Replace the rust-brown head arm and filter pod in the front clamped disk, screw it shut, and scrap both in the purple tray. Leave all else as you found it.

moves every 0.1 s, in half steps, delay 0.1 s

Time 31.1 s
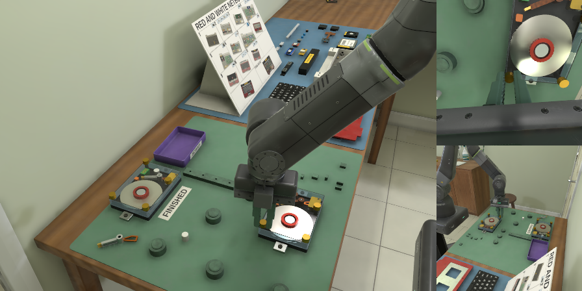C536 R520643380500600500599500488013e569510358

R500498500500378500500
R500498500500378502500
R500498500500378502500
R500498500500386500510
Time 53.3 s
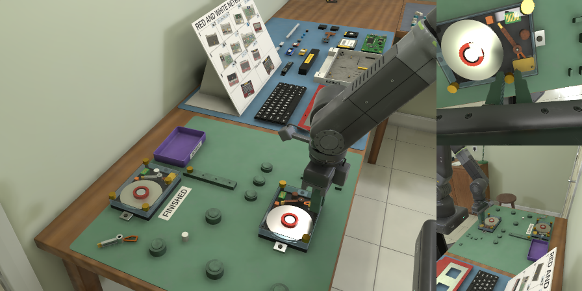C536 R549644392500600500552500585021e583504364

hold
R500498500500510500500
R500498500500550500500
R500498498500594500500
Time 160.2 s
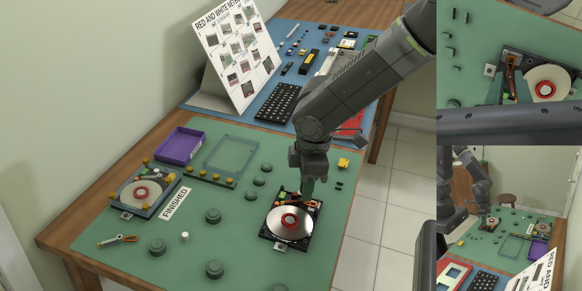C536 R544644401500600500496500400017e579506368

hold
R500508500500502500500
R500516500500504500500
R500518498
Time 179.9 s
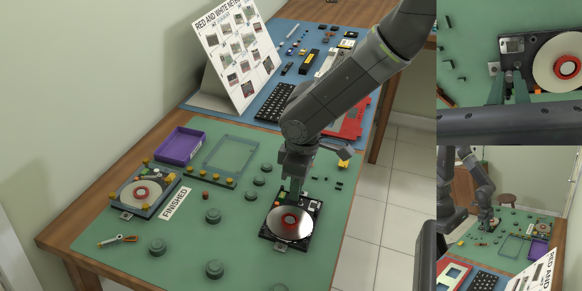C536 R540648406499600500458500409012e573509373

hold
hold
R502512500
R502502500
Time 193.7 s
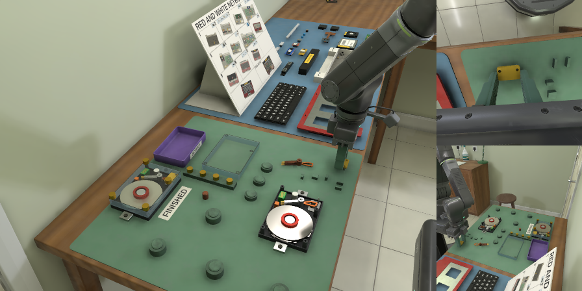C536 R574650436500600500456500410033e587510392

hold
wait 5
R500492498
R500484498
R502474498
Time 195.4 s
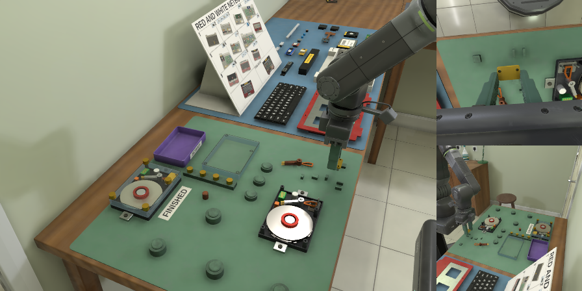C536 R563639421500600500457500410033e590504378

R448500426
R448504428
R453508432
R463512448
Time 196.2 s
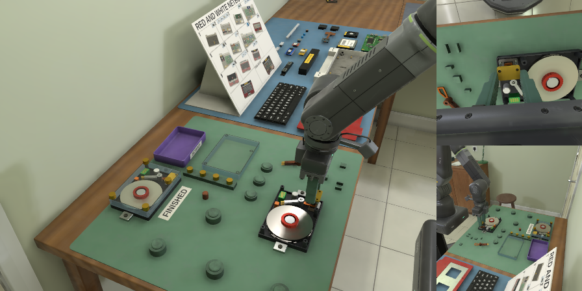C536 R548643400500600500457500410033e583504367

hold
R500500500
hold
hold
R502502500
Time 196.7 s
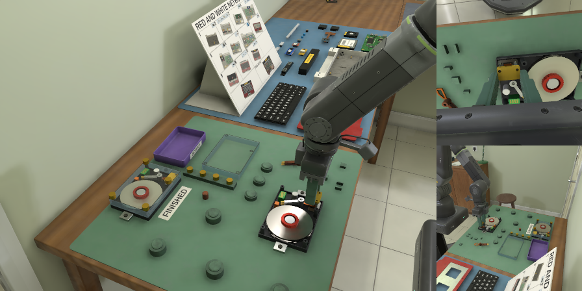C536 R548643400500600500457500410033e582505367

R502508500
R500518500500502500500
R500522500
R500520498
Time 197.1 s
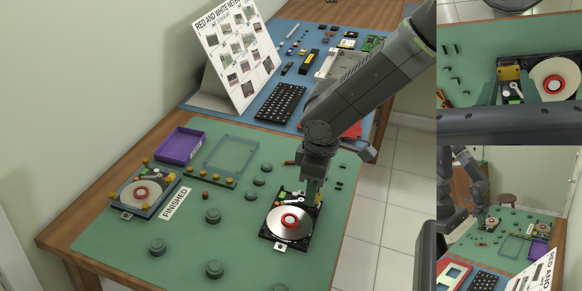C536 R548646400500600500457500410033e578506369

R500512498500500502500
R500506498
hold
hold
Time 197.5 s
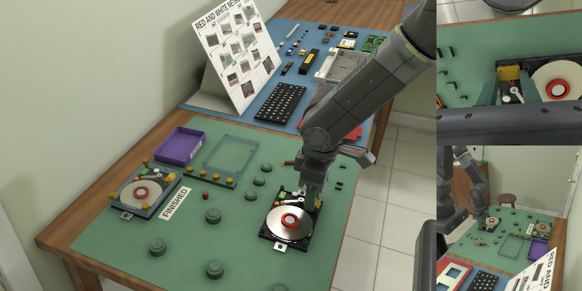C536 R548648400500600500457500410033e577507370

R500500498500500500510
R500500498500500500506
hold
hold
hold
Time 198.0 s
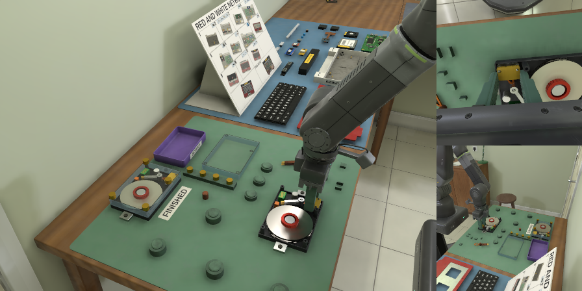C536 R548648400500600500457500410039e577507370

hold
R502498500
R502492500
R502486500
R502480500
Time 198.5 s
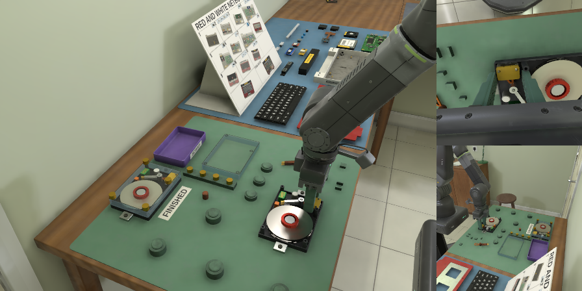C536 R548648400500600500457500410039e577507369

R500474502500496500540
R490470510500480500540
R479468523500462500540
R458474544500446500540
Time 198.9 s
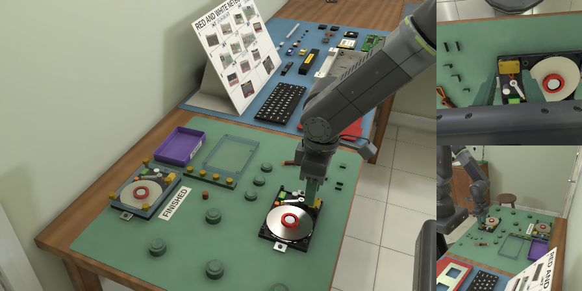C536 R547643401500600500462500407049e582505368

R441480563500438500539
R431490573500436500500
R432494575500434500500
R432498575502432500500
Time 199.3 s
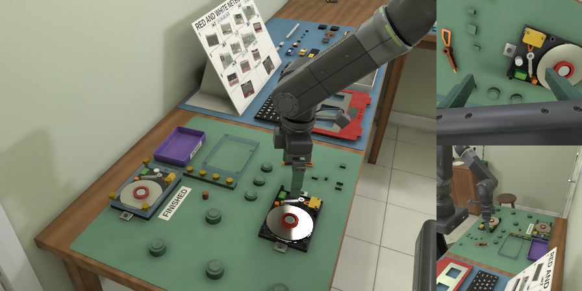C536 R536639413500600499504499400110e578507373

R432500575502434500500
R431500573500434502500
R431502573500434502500
R431506573502434502500
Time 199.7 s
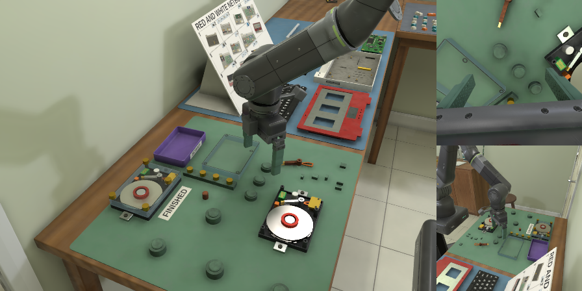C536 R519639431500600499556499417110e565517385

R435514569502434500500
R452522552502442500500
R469526532500452502500
R487516513500472502500
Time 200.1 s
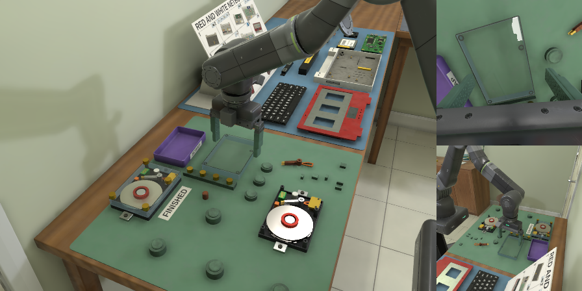C536 R508642443501600500585499447110e558525391

hold
hold
hold
R502500500
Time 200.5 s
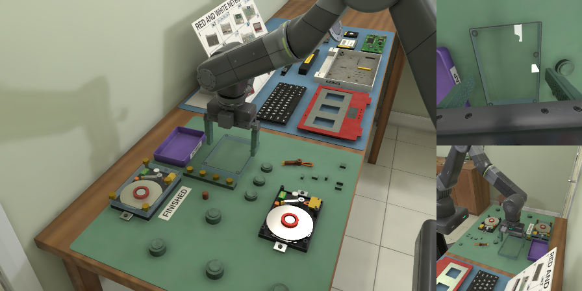C536 R506644445500600500591500458110e556527393

hold
hold
R504498500
hold
hold
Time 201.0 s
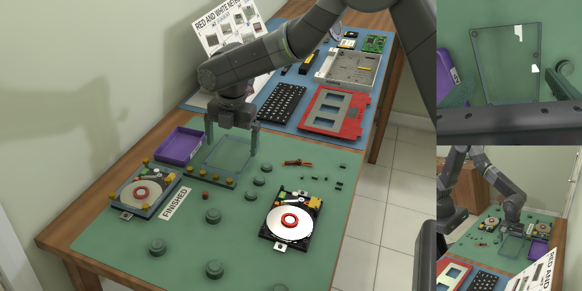C536 R506644445500600500590500457110e556527393

hold
R500506498
R502516498500504500500
R502522500
R502524500
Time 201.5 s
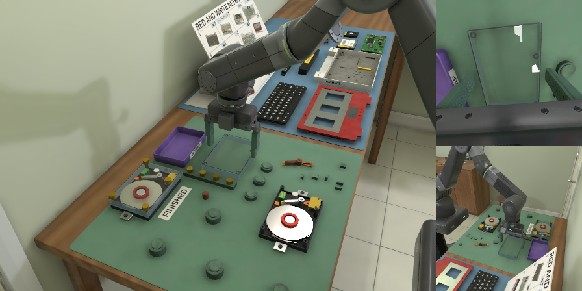C536 R506646445500600500590500456110e555528393

R500518498
R500512498502500500487
R502504498502496500500
R502502498500494500500
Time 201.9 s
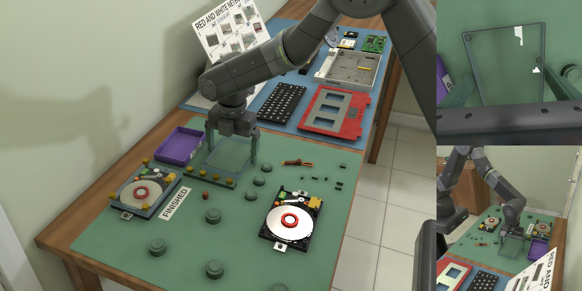C536 R506650445500600500590500456110e554530394

hold
hold
hold
hold
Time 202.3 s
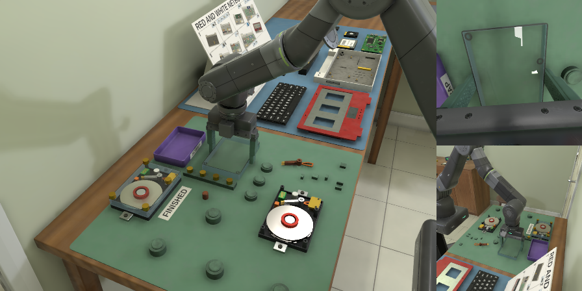C536 R506650445500600500591500458101e554530394

R502498500500500500495
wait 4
R500498498
R500496498
hold
hold
hold
R502490498
R502482498
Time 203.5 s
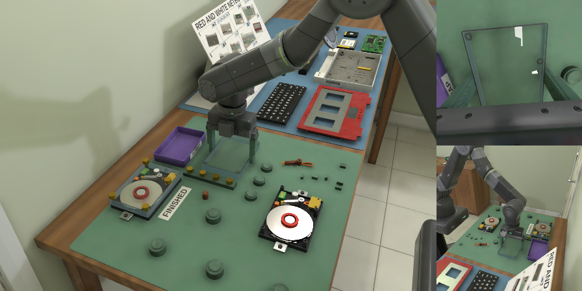C536 R506650445500600500591500458101e554530394

R502470498
R502462496
R507460486
R517466471
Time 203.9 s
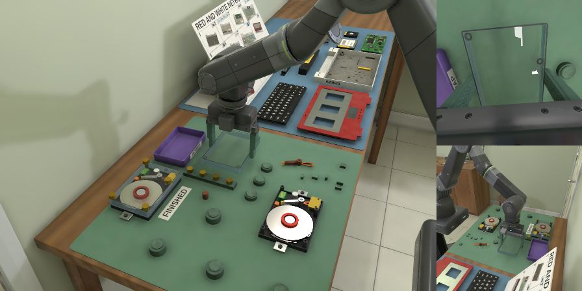C536 R506644445500600500591500458101e557526392

R531472444
R544480420
R550486410
R552492409
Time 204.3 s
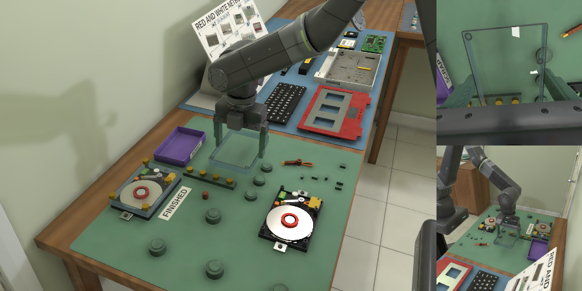C536 R513639432500600500591500458101e564517382

R552498409
R552500409
R552498409
R552498409
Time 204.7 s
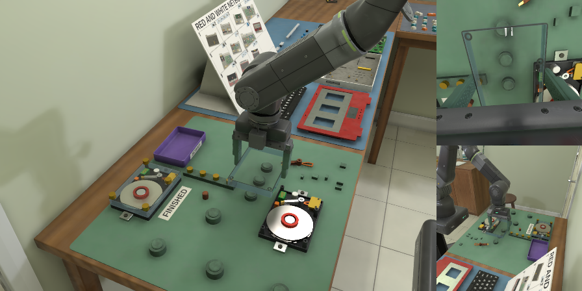C536 R523639415500600500591500458101e570511374

R552502409
R548506414
R537510434
R524512459
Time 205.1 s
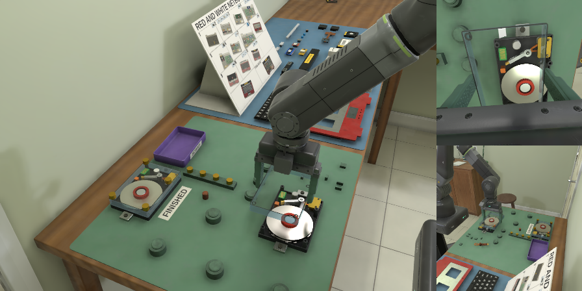C536 R533639396500600501591500458101e578506365

R511512481
R504508496
hold
hold
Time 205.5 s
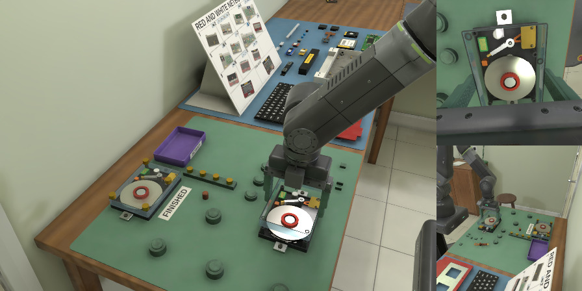C536 R537642391500600500591500458101e578505363

R502498500
hold
R502500500
R502506500
R502512500
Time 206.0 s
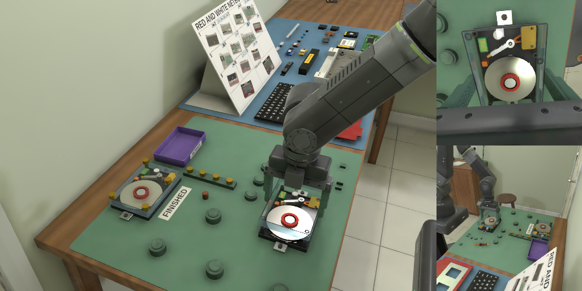C536 R537642391500600500591500458101e578505363

R502514500
R500510500
hold
hold
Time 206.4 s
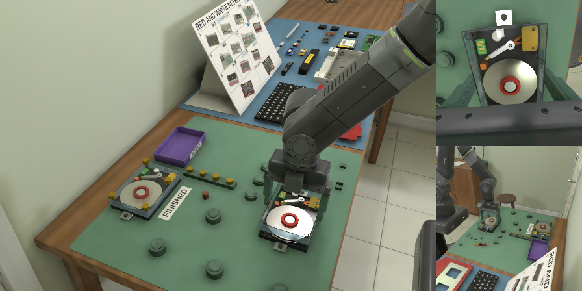C536 R537645391500600500591500458101e575507363

hold
R502508498
R502518498
R502518500
R500510500
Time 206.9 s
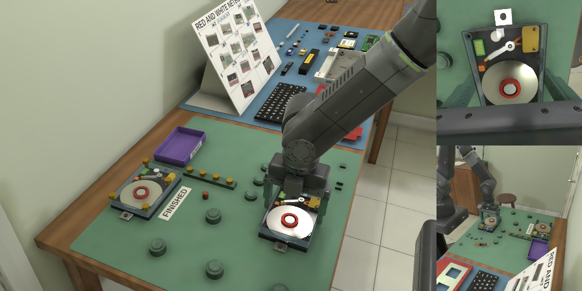C536 R537647391500600500591500458101e573508364

R502504500
hold
hold
R502500500500500500510
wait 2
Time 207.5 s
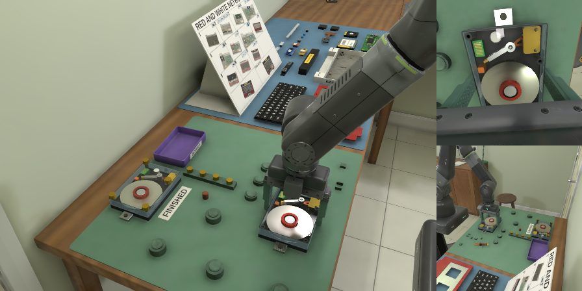C536 R537648391500600500591500458101e572508364

hold
hold
R500492500
R500484500
R502474498
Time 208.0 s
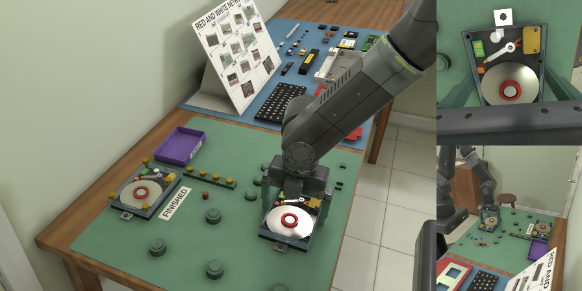C536 R537648391500600500591500458110e573508364

R500468500500504500460
R490468508500528500460
R475476521500556500460
R450482542500576500460
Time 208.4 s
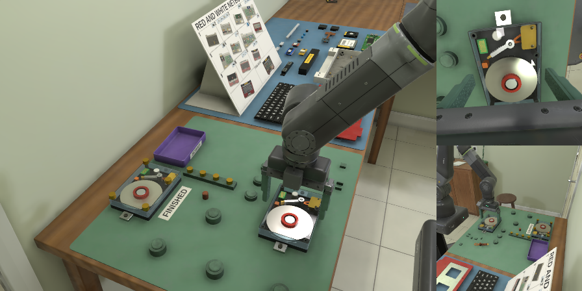C536 R536642391500600500587500451099e578506363

R429488561500588500460
R417494570500592500466
R417500570500594500500
R417506570500594502500
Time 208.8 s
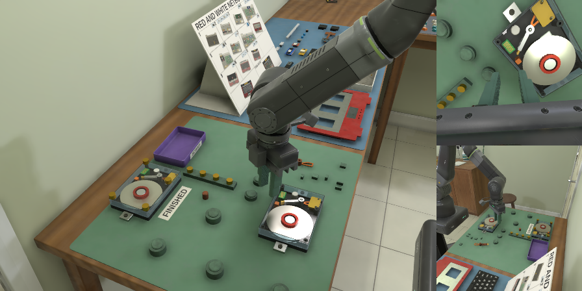C536 R522639403501600500543499410025e571510369

R421514566502592502500
R440522551502584500500
R465526530500568500500
R485516513500540502500
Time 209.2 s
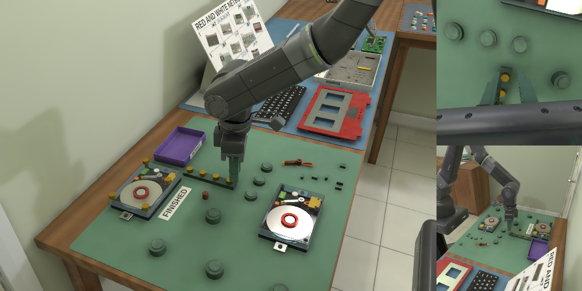C536 R506642416501600500478500403025e559519377

hold
hold
hold
R502506500500502500500
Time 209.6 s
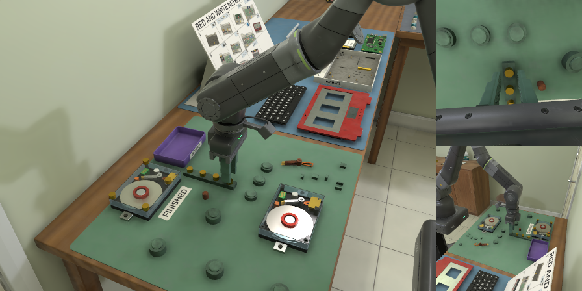C536 R504644418500600500461500408025e557521378

R504512498500506500500
R504516498
R502514498
R500510500
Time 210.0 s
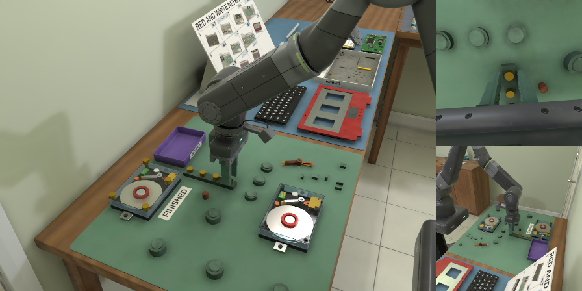C536 R504647418500600500458500409025e556522379

R500504500500500500475
R502500500500498500500
R502500500500496500500
R502500500502496500500
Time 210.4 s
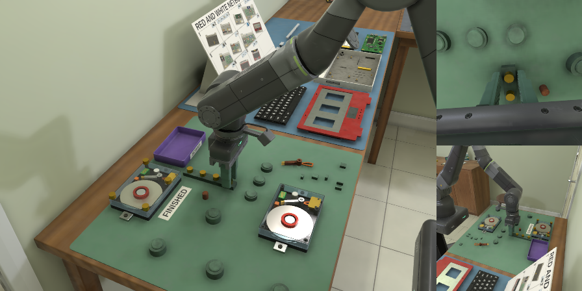C536 R504648418500600500459500409025e555523379

hold
hold
hold
hold
R502492498
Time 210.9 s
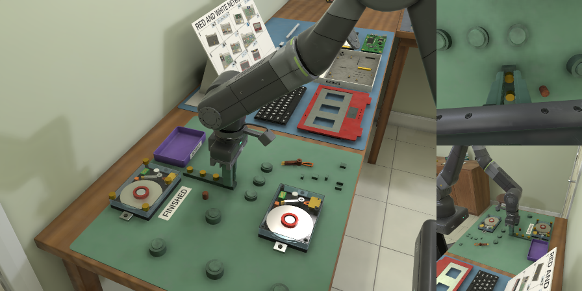C536 R504648418500600500460501408013e554523379

R502484498
R502472500
R502466500500494500500
R506462498498470500500
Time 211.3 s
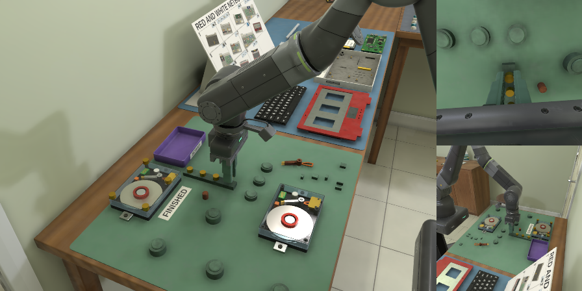C536 R504644418500600500461501408013e556521378

R514462495500440500500
R528466493500416500500
R538476490500402500500
R543486488500396500500
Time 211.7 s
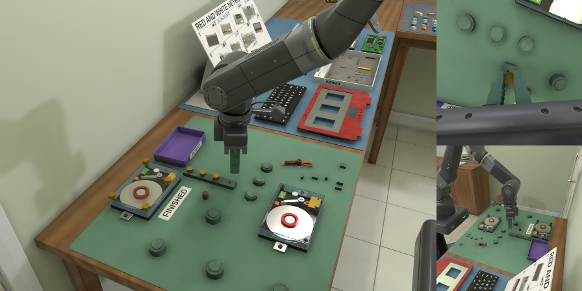C536 R509637417500600500517500401013e563515376

R543494488500396500500
R543498488500396500500
R541498488500394500500
R541498488500394500500
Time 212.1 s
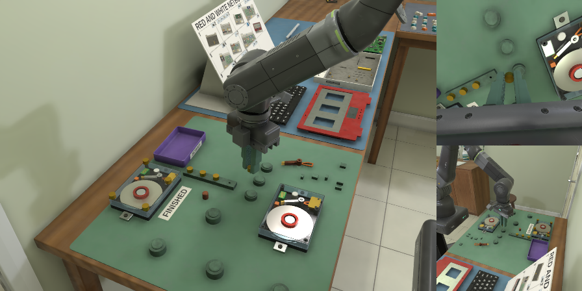C536 R517636415500600500575500434013e568512374

R543498488500396500500
R543500488500396500500
R543500488500394500500
R543504488500394500500
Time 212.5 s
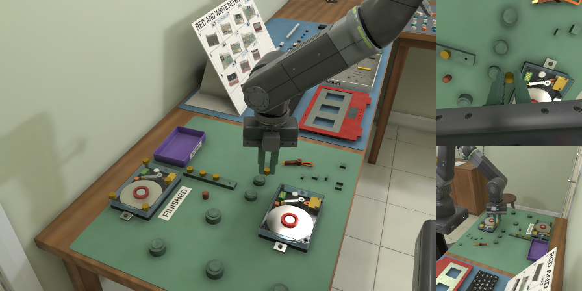C536 R527636412500600500599500515013e574509372

R542506490500398500500
R532510490500408500500
R520512493500422500500
R510512496500454500500
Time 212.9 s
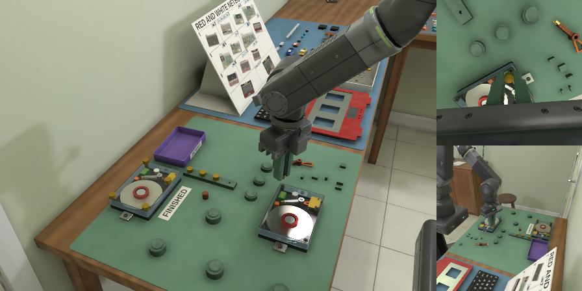C536 R533638410500600500572500569013e577508372

R502512500
R500506500500498500500
hold
hold
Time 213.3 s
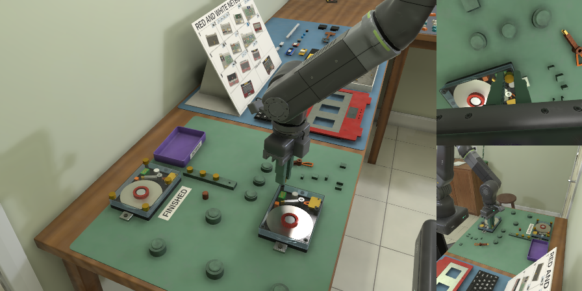C536 R533640410500600500562500578013e575508372

hold
R502504500
R502510500
R502512500
R500512500
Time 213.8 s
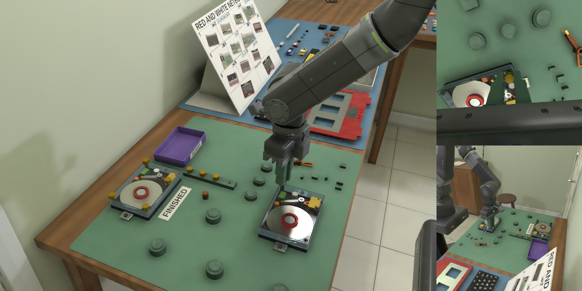C536 R534642410500600500563500578013e575509373

R500508498
R502506498
hold
hold
R502502498500550500500
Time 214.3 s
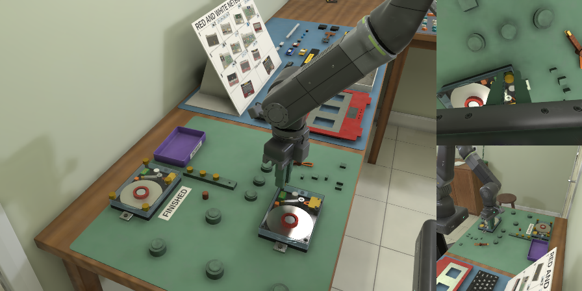C536 R534643410500600500563500578013e573509373

R502502500500598500500
R502502500500620500500
R502502500500624500500
R502502500500624500500
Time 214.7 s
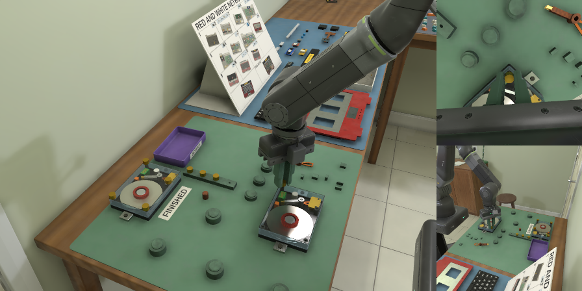C536 R534643410500600500595500533013e573509373

R502502498500624500500
R502502498500624500500
R502502498500624500500
R502502498500622500500
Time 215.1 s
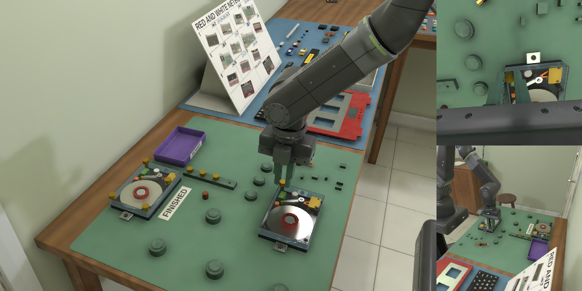C536 R534643410500600500584500446013e573509373

R502502498500622500500
R502502498500624500500
R502502498500624500500
R502502498500624500500
